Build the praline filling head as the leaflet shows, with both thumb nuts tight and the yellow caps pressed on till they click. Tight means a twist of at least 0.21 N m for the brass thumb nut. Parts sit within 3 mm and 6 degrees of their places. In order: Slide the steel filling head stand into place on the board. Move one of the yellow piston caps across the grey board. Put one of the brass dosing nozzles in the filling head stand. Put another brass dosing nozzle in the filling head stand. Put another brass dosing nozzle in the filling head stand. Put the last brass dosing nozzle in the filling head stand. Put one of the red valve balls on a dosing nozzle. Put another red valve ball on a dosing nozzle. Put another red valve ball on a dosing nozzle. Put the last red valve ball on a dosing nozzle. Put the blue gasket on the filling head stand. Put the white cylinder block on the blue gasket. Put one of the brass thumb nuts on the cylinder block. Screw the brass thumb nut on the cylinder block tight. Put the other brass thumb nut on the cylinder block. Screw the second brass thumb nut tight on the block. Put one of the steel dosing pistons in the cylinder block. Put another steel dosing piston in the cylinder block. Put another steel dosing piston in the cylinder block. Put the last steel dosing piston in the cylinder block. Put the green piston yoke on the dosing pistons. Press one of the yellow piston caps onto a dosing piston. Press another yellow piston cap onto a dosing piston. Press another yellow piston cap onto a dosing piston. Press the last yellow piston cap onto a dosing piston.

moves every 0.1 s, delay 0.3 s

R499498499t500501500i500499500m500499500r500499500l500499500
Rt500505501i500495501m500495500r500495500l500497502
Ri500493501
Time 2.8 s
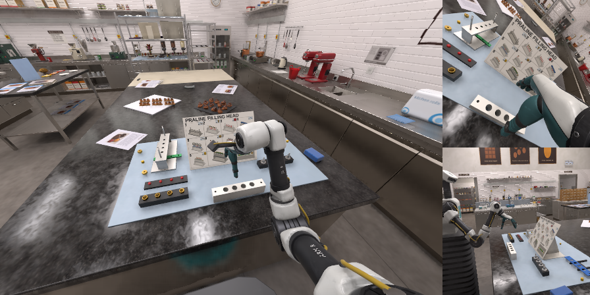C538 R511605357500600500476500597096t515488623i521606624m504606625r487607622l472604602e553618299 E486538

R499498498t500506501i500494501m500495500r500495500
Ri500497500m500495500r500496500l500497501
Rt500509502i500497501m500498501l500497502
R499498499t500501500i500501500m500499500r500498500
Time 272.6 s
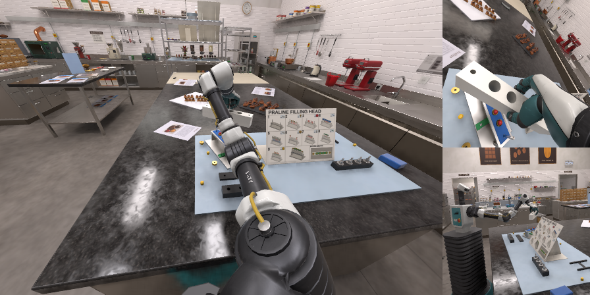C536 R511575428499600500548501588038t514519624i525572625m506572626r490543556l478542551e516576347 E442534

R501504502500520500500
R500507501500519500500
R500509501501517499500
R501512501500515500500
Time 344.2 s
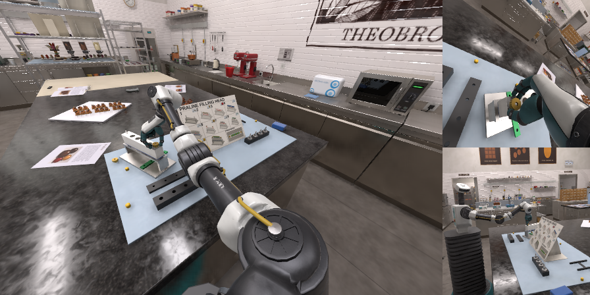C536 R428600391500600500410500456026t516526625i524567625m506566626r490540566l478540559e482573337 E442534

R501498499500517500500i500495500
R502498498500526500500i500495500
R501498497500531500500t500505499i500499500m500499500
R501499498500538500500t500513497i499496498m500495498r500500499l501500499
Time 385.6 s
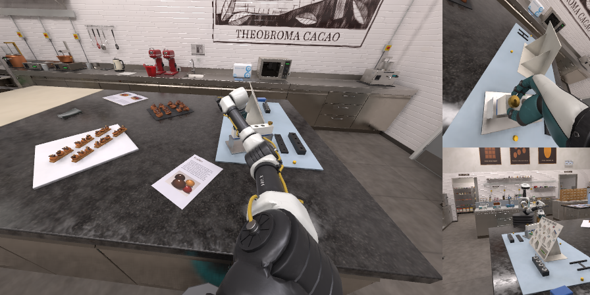C536 R526600443501600500515500599028t517526624i524568626m506569626r490541557l478541552e539580344 E442534

R498497498501475502500
R500498498501479501500i500501500r500500501
R500499497500480500500t499499500r500500503l501499502
R500499496500482500500t498504500i500497500m500494499r500500509l501498507
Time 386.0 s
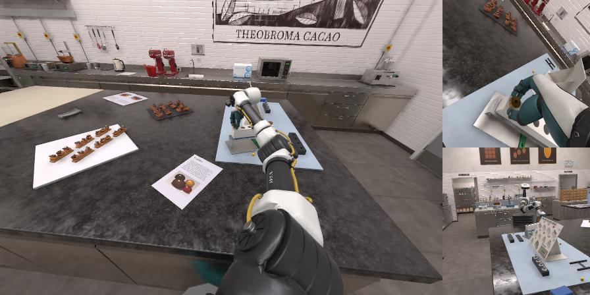C536 R526599443500600500460500592028t517526624i524568625m506569626r490541557l478541552e548572344 E442534

R498499496500488500500
Ri500496500m500495500
R500498496500501500500t500499500i500496500m500501500
R501498496500507500500i500496500
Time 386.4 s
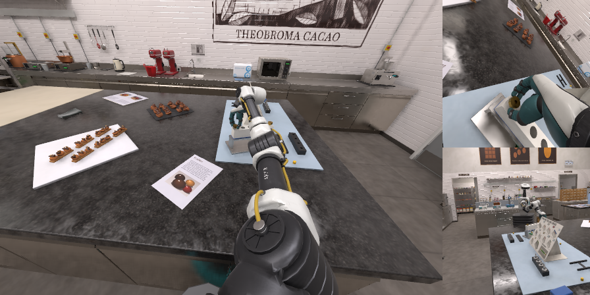C536 R526599443500600500440500580023t515527624i524566625m506566625r490540565l479539558e538569347 E442534

R501498496500514500500t500507498i500498499m500496498r500500499
R501498495500519500500t501516496i499495498m500492497r500500497l500501498
R501498496501521500500t502521494i498492497m500489497l501500497
R500498496501521500500t502517495m500491497r500500497l501501497
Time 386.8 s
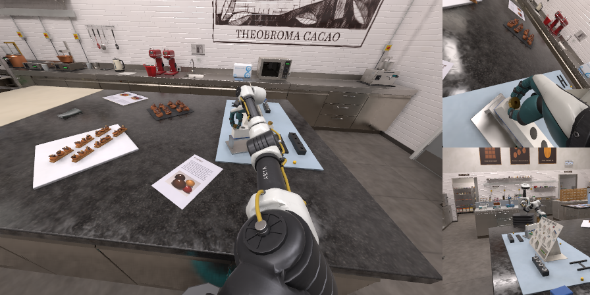C536 R526599443500600500447500585023t515527624i524564625m506566625r490541566l479539559e541571346 E442534

R500498496500525500500r500500497l501501498
R500498497500534501500t502515496l500500498
R500499497500542501500t503517495i499491497m500489496r500500497l500500498
R501499497500546500500t503519494i499490497l500500498
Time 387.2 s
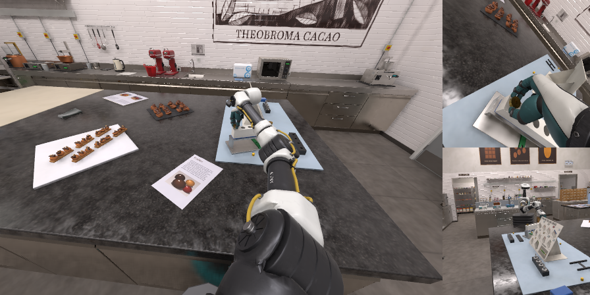C536 R525599443500600500475500597020t515530624i524564625m506565625r490541562l479540556e550572343 E442534

R501498497500546500500r500501497l500501498
R500498496500542500500t501519494l500501498
R500498496500537499500r499501498
R501498496499533499500
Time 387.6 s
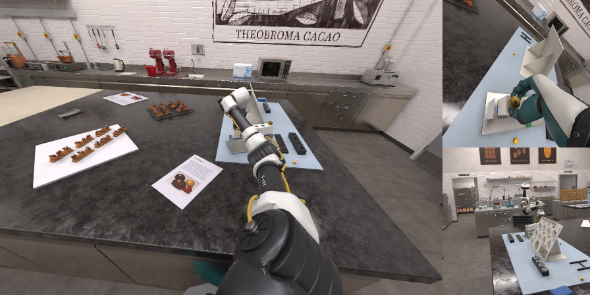C536 R526599443499600500527500596020t516530624i524564625m506565625r491541559l479540553e541579344 E442534

R500498496499525499500r499501499l500501499
hold
R501498496500504499500
R501498496
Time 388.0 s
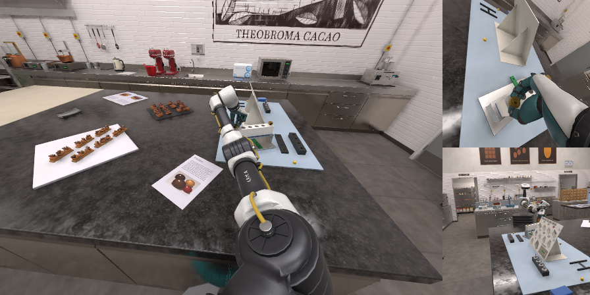C536 R526599443499600500572500569019t515530624i525564625m507565625r490542557l478541552e515574347 E442534

hold
R501498496500499500500t501514496i498493498m499492497r500501499
R501498496500498500500t500505499i499498499m500497499r500500499
R501498496500494500500t500499500i500501500m500501500r500499500
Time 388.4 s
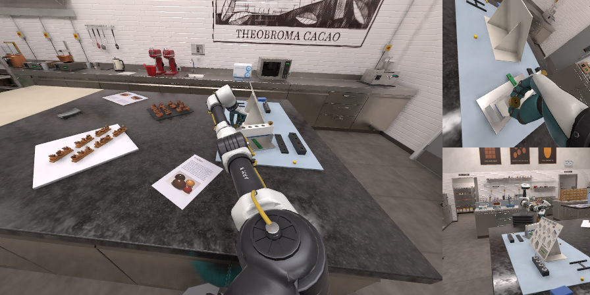C536 R525599443500600500575500566019t515530624i525564625m507565625r490542557l478542551e513572347 E442534

R502498496500484500500t500497500i500503500m500503500r500500501
R502499496500473501500t500496500i500503500m500503500
R502499497500466501500
R501498498500459500500
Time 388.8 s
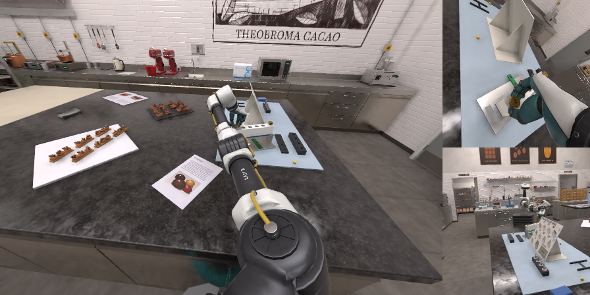C536 R525599443500600500571500570023t515529624i525566625m506567626r490542556l478542551e514573347 E442534

R500498498500455500500
R500497497500453501500t500499500r500500502l500499502
R500497497500453501500l500499503
R500496498501459501500r500497504
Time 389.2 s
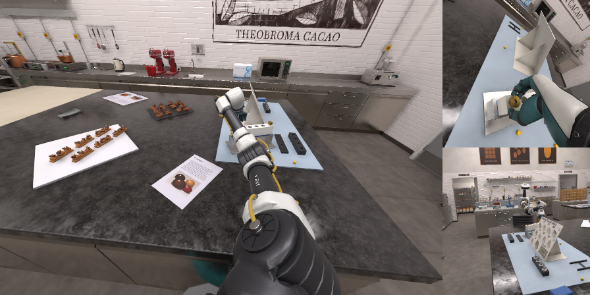C536 R526600443501600500522500597029t515526624i524569625m506569626r490542557l478542551e538580345 E442534

R499497498501469501500r500497504
R499497498501476501500l500500502
R500498498500479501500r500500502
R501498498500480501500i499500500r500500502
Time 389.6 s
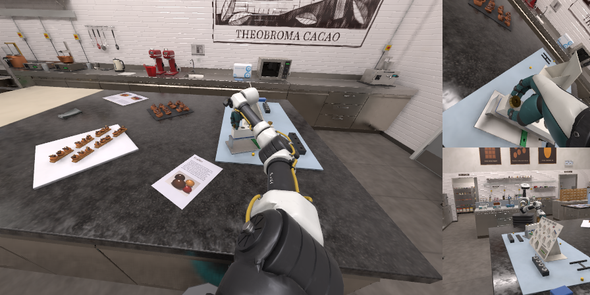C536 R525599443501600500467500595029t515525624i524569625m506570626r490540561l478541554e549572343 E442534

R499499497500482501500t500504500i499496500m500494499r500501504l501498504
R499499496500488500500
Rt500504500i500496500m500495500l501499503
R500498496501501499500t500499500i500496500m500501500
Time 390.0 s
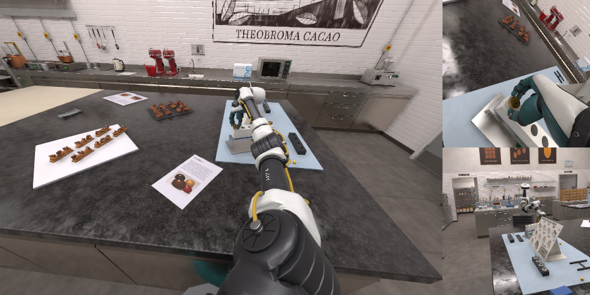C536 R526599443499600500443500582027t515526624i524568625m506568625r490540564l478540557e540570346 E442534

R501498496501507499500i500496500m500501500
R501499496500514500500t500501500i499500500m500499500
R501499496500519500500t501508499i499497499m500495499r500500499l500500499
R501498496500521500500t501516496i499494498m500492497r500500497l500500497
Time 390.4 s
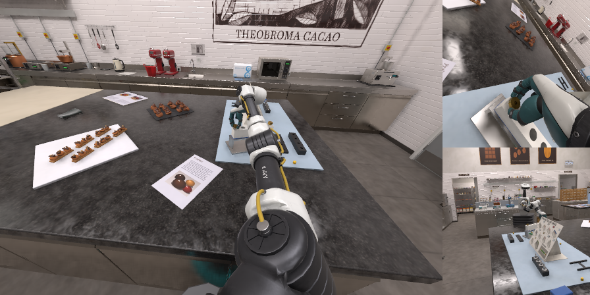C536 R525599443500600500442500581024t515526624i524564626m506566625r490540567l479539559e539570346 E442534

R500498496500521500500t502519494i499491497m499490496l501500497
R500498496500526501500t501515496m499491497r500500497
R500498496500535500500t501513497i499492498m500492497r500500497l501501498
R501498497500542500500r500500497l500500498
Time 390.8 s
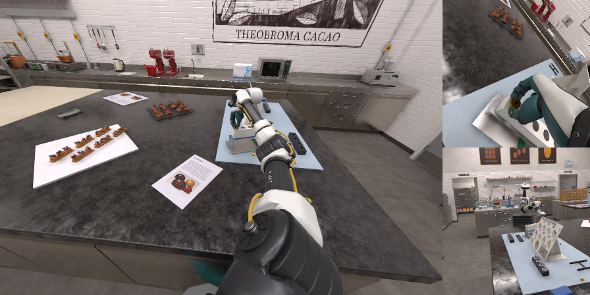C536 R525599443500600500462500593021t515529624i524564625m507565625r490540565l479539557e547572344 E442534

R501498497500545500500t502515495i498491497m500491496r500500497l500500498
R501499497500546500500t502518494i498490497m499489496r500500497l500500498
R500498496500542500500t501519494i498489497m499489496l500501498
R500498496500537499500r500501497l500501498
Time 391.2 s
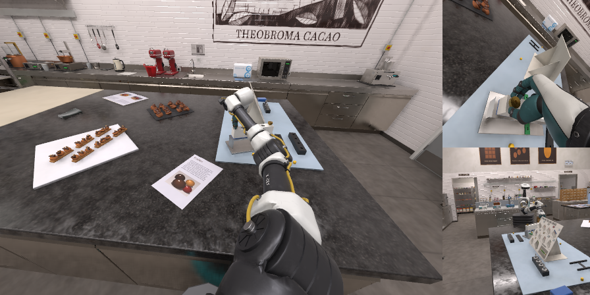C536 R526599443499600500519500598020t515529624i524564625m507565625r490540561l479539554e540579344 E442534

R501498496500533499500
R501498496500524499500t500510497i499495498m500495498r500500499
R500498495t500501500i500501500m500501500r500499502l500499501
R501498496500494499500t500498500i500502500m500502500
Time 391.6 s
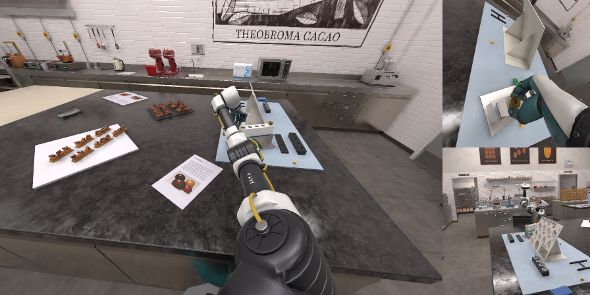C536 R526599443499600501566500575020t516529624i524564626m506564625r490541557l479540552e519577347 E442534

R502498496500479500500t500495500i500503500m500503500r500500501l500500501
R503499497500469500500i500502500
R502498497500462500500
R501498498500456500500
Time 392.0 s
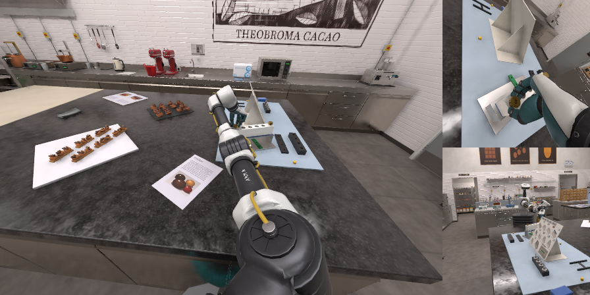C536 R526599443500600500565500576025t516527624i524567626m506567626r490540559l478540553e519577347 E442534

R500497498500453500500
R499497497500453501500
R499497497500455501500i500501500r500500502l500500501
R500496498501463501500l500500502
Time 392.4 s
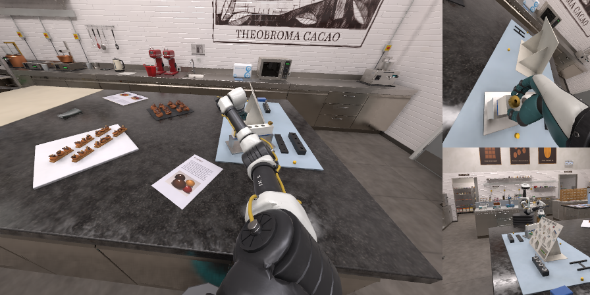C536 R526600443501600500515500599029t515525624i524569626m506569626r490540559l478540553e542579344 E442534

R499497498501473501500
R500497498501478501500r500500502
R500499498500479501500l501499503
R500499497500480500500t500504500i499493499m500494499r500500505l501499505
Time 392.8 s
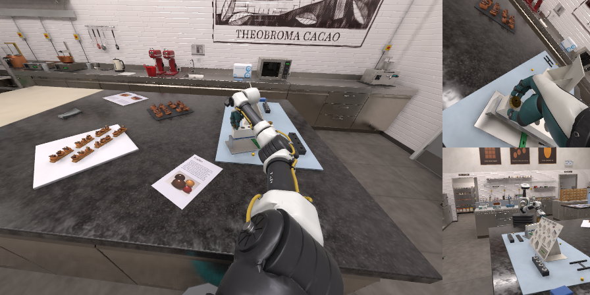C536 R525599443501600500464500593030t515524624i524569626m506569626r490540561l478540555e548572344 E442534

R498499496500485500500
R499498496501492499500i500494500m500495500
R500498496500499500500i500499500m500499500
R501499495500504500500t500510497i499497498m500496498r500500498l500500498
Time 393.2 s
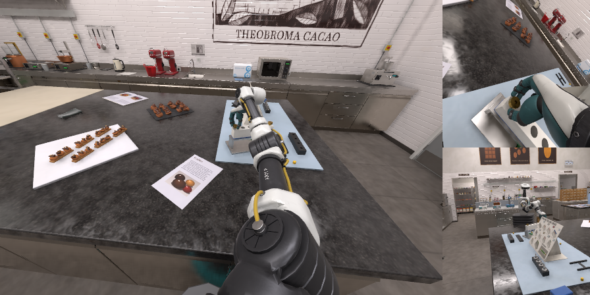C536 R525599443500600500441500581024t515527624i524565625m506565625r490540565l479539559e538570347 E442534

R501499496500510500500t501518494i498493497m500493496r500500497
R501498496501516499500t502521494i499491497m500491496r500500497l501500497
R501498496500520500500t502519494m500490496r500500497l501501497
R501498496500521500500r500500497
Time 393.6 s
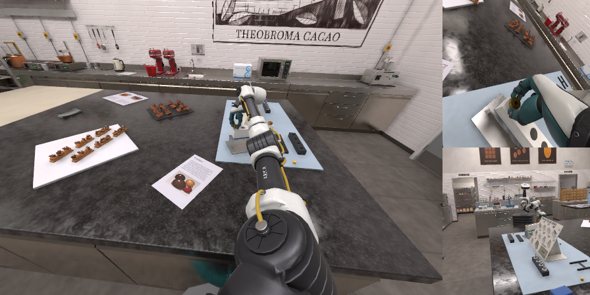C536 R525599443500600500442500582021t515528624i524564625m506565625r490540565l479539559e538570347 E442534

R500498497500523501500t501515495i498492498r500500497l500500498
R500498496500530500500t502517495i498491498m499489496r500500497l500500498
R501498496500539500500t501512497i498494499m499492497l500500498
R501498497500545500500t501511497r500501497l500501498
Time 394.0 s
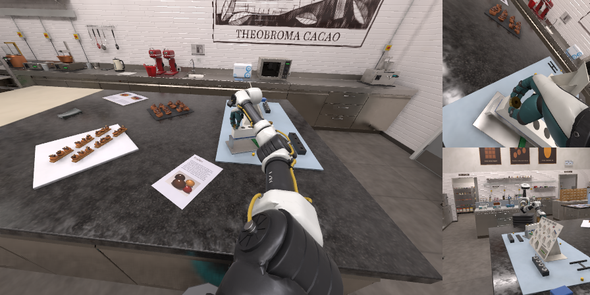C536 R525599443500600500466500594020t515530624i524563625m507565625r490540561l479540555e548572344 E442534

R501498497500546500500t500513496i498492497m500491496l500501498
R501499496500544500500t500517495i498490497m500490496
R501498496500539499500t500518494r499501499l500501499
R501498496500535499500m500490496l500501499
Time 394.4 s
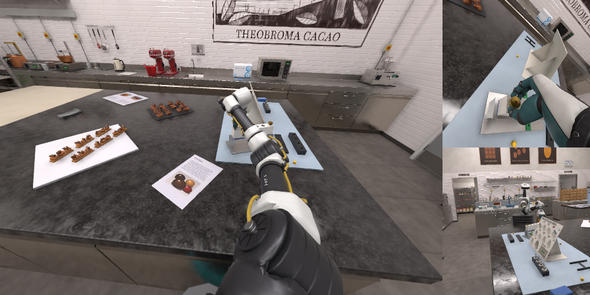C536 R525599443499600500527500596020t516529624i524564625m506565625r491541557l479541552e537580345 E442534

R501498496499530499500r499501499
R501498495499519499500
R501498495500508499500
hold
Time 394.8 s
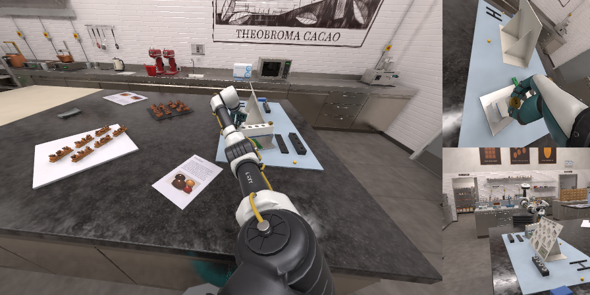C536 R526599443499600500570500572020t516530624i524564625m506565625r490542556l478542551e516575347 E442534

hold
R501498495500498500500t500513496i499492497m500492497r500501500
R501498495500494500500t500504499i500497499m500497499
R502498496500483500500t500499500i500501500m500501500r500499500
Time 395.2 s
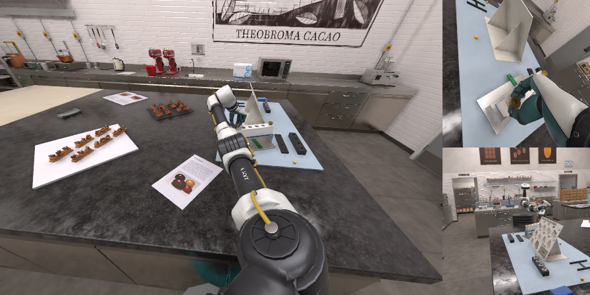C536 R525599443500600501575500566020t516530624i524564625m506565625r490542556l478542551e513573347 E442534

R502498496499472500500t500497500i499503500m500503500r500499500
R502498497500464500500t499497500
R502499498500458500500
R501499498500453500500
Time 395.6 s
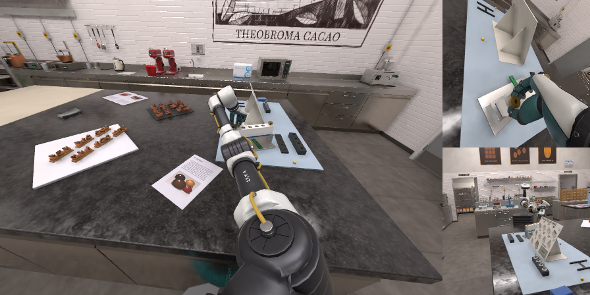C536 R526599443500600500560500580024t517528624i524567626m506567625r490541556l478542551e522579346 E442534

R500497497500451500500
R499496497500452501500
R499496497500459501500
R499497498500465501500
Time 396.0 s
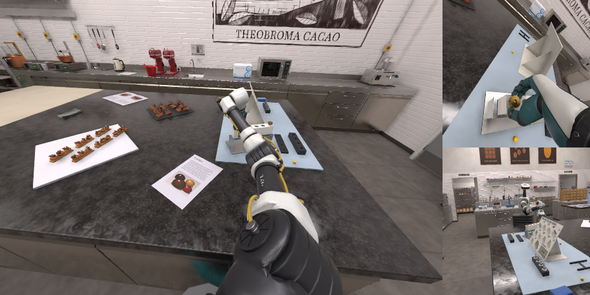C536 R526600443501600500505500600027t516526624i523568625m506569625r490541556l478542551e545577343 E442534

R499497498501470501500t499503501i501500500m500496500r500499509l501497509
R498498497501479501500m500495500r500499510
R499499496501489501500t499504500m500495500
R500499496500498500500i500498500m500499500
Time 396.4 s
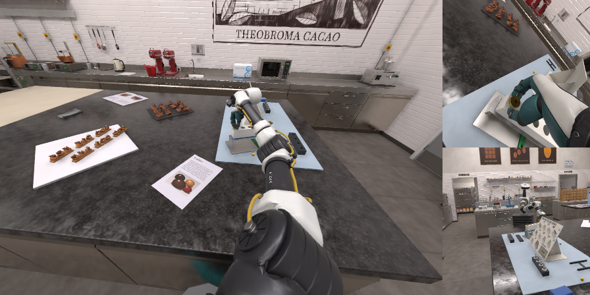C536 R526599443500600500456500590027t516527624i523569625m506568625r490541558l479540553e545572345 E442534

R500498496500504500500t500509497i499495499m500496498r500500499l500501499
R500498497500513500500t501516495i499492498m499492497r500500497l501500497
R500498497500523500500t502520494i499491498m499490496l501500497
R500498497500529500500t501513496i499496499m500493497r500500497l501500497
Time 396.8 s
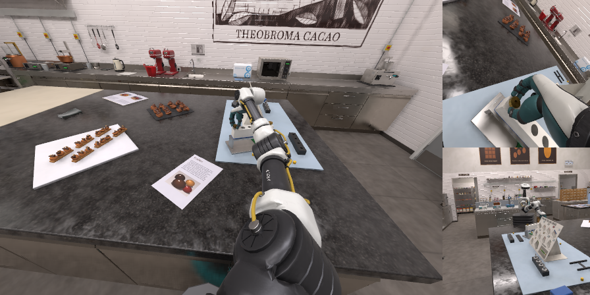C536 R525599443500600500449500586024t516529624i524567625m506567626r490540566l479539560e544571345 E442534

R500498497501530500500r500500497
R500498497500535500500l500500498
R501498497500542500500r500500497l500500498
R500499497500545500500
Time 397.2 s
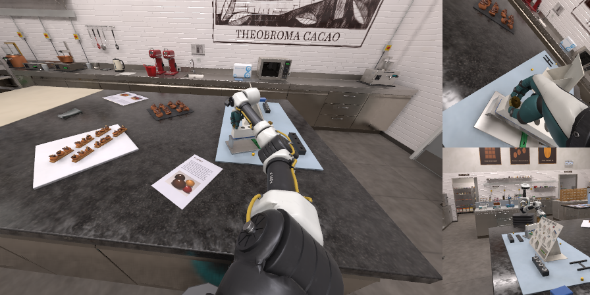C536 R525599443500600500477500597020t515530624i524565625m506566625r490540562l479539556e549573343 E442534

R500498497500545500500t501515495i499494498m499492497r500501497l500501498
R501498497500544500500t502517495i499493498m499491497l500501498
R500498497500533499500t501509498i499497499m500496499r500500499l500500499
R500497496t499500500i500501500m501501500r500499501l500499501
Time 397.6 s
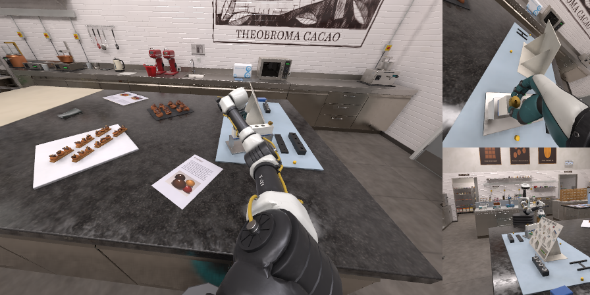C536 R526600443499600501540500592020t516530624i524565625m506565625r490540559l479540553e532581345 E442534

R502498496500494499500t500498500i500503500m501503500
R503499497500473500500t500497500r500500501
R502498497500459500500
R501497497500454500500
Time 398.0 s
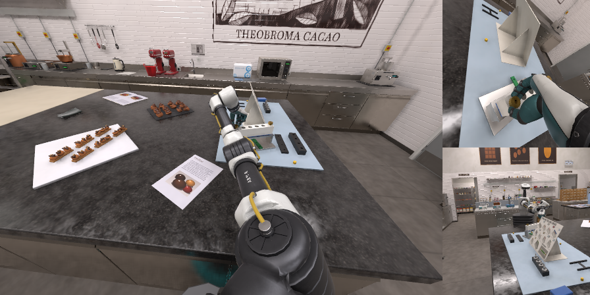C536 R526600443500600501562500578024t515529624i524567625m507567625r490540559l478539553e521578346 E442534

R499497497500452500500
R498497497500455500500i500499500
R498496497501462501500
R499497498500467501500
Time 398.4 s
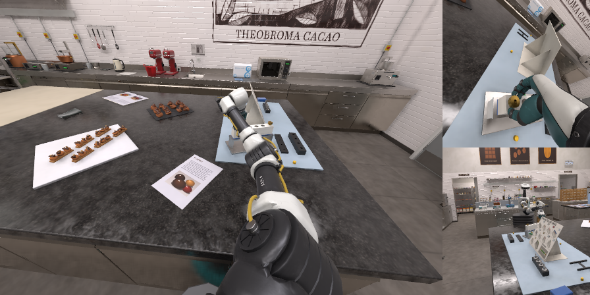C536 R526600443501600500508500600027t516527624i524569625m507568625r490540559l478539554e544578344 E442534

R501498498500469501500
R498499497500474501500t499504500i500501500m500501500r500500507l501500506
R499499497501484500500
hold
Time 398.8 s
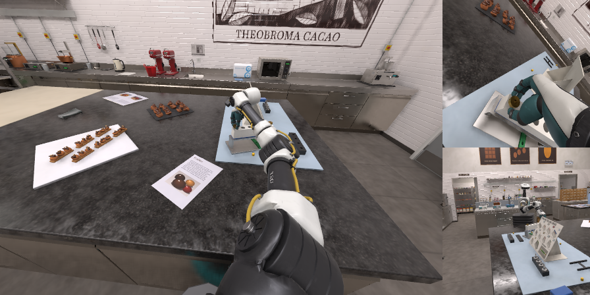C536 R525599443500600500461500592026t516527624i524568625m507569625r490540559l478539554e546572344 E442534

R500498497500501500500t500503499i500499500m499498500
R501498497500508500500t501510497i499495499m499494498r500501498l500500498
R501499497500519500500t502518494i499492498m499491497r500500497
R500498497501526500500t502519494i499492498m500492497r500500497l501500497
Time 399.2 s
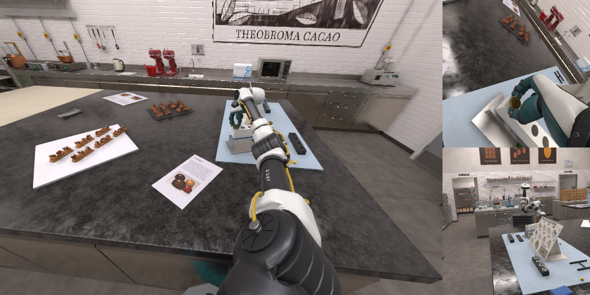C536 R525599443500600500448500586026t515528624i524569625m507569625r490540566l479539559e543572345 E442534

R499498497501529501500t502519494i499492498m500492497r500500497l501500497
R499498497500533501500r500500497
R500499497500539500500r500500497l500500498
R500499498500544500500r500500497l500500498
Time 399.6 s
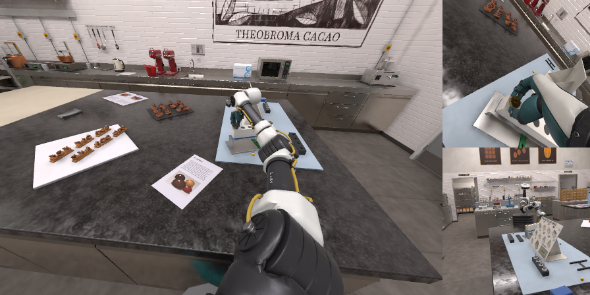C536 R525600443500600500477500597020t515531624i523565624m506566624r490540562l479539556e550572343 E442534

R500498498500545500500m500492498l500500498
R501498498499545500500r499501498l500501498
R500498497499541499500t501514496i499495499m500495499r500501499
R500498496499525499500t500505499i500498500m500499499r500500501l500500501
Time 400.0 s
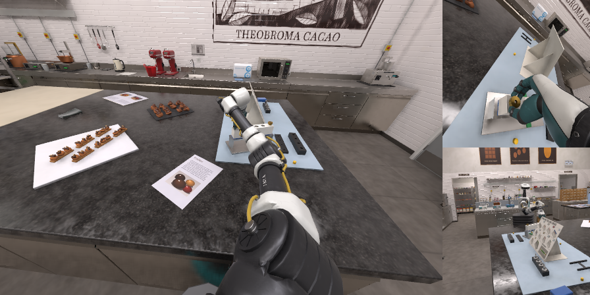C536 R526600443499600501525500597020t515531624i523565624m506566624r491540559l479539554e542579344 E442534

R500498496500505499500t500499500i500501500m500501500
R502499497500482499500t501498500i500502500m500502499
R503499497500465499500
R502498497500456500500
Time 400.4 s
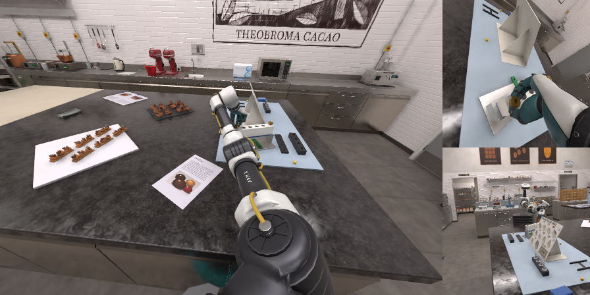C536 R526599443499600500564500577022t515529624i524566625m506567625r490540559l479540553e520577347 E442534

R500497497500453500500i500499500m500499500
R499497497500453501500m500498500
R498497497500458501500
R499496497500465501500i500498499
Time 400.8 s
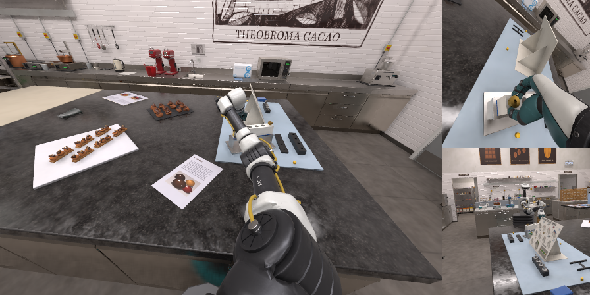C536 R526600443501600500524500597026t516528624i524568625m506568624r490540559l479539554e535581345 E442534

R499497497500469501500
R500497497501471501500t499503500i500501500m500502501r500500507l500500506
R499499497501479501500i500503501
R499499497500489501500t500501500i500502501m500500501
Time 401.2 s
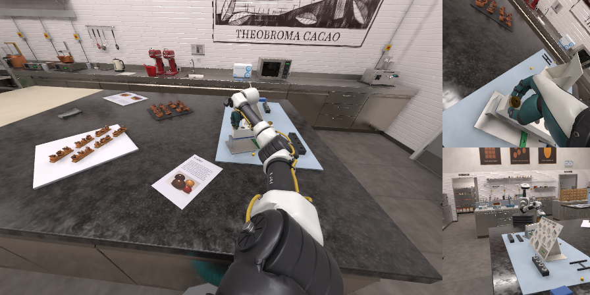C536 R526599443501600500465501594024t516528624i524567624m506567624r490540559l479539554e548572344 E442534

R500499497500498500500t500509498i499496500m500496499r499500499l500500499
R500499497500504500500t501517495i499492498m500492497r500500497l501500497
R501499497500514499500t501520494i499491498m500492497r500500497
R500498497500523500500t501520493i499492498m500490497r500500497l501501497
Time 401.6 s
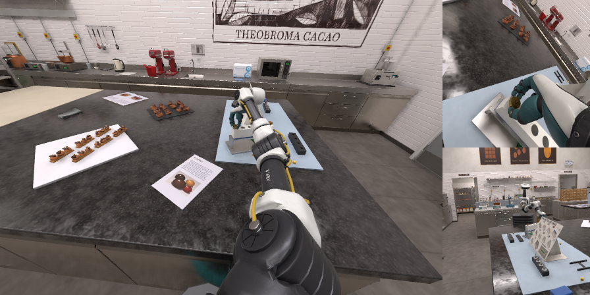C536 R525599443500600500448500585024t516529624i524568625m506567625r490540565l478539559e543572346 E442534

R500498497501529500500r500500497
R500498497501531500500r500500497l500500498
R501498498500535500500r500500497l500500498
R501499498500542500500t501518494l500500498
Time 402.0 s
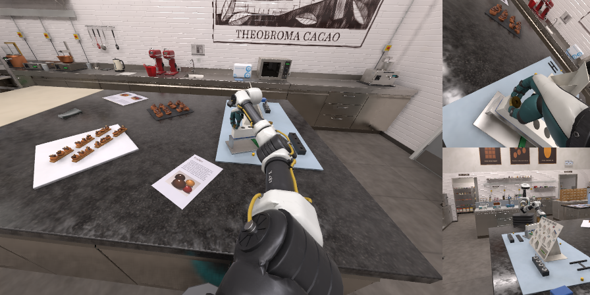C536 R525600443500600500472500596020t516531624i524565625m507567625r490540561l479540555e550572343 E442534

R501499498500546500500
R501499498500545500500r500501498l500501498
R501499497499543500500
R501498496499534499500
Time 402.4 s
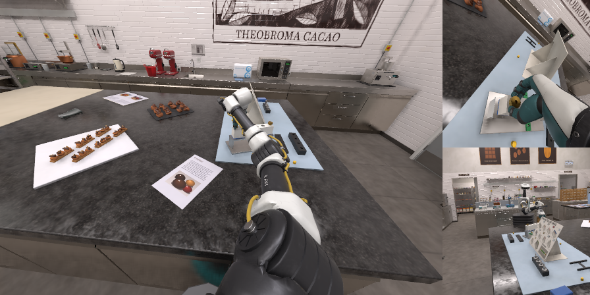C536 R526600443499600501526500597020t516531624i524565625m507566625r490540558l479540553e538580345 E442534

R501498496500518498500r499501499l500501499
hold
hold
R502498496500499500500t500514495i499494498m499493497r500501500
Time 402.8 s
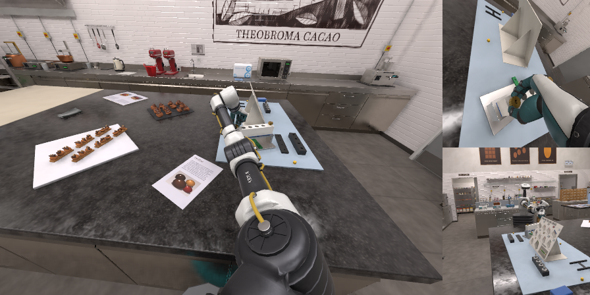C536 R526600443499600500566500575020t516531624i524565625m507566625r490541557l478541551e519577347 E442534

R502498496499495500500t500505499i500498500m500497500
R502498497500480500500t500499500i500501500m500501500r500499500
R503499497500465500500t500497500i500503500m500503500r500499500
R503499497500455500500
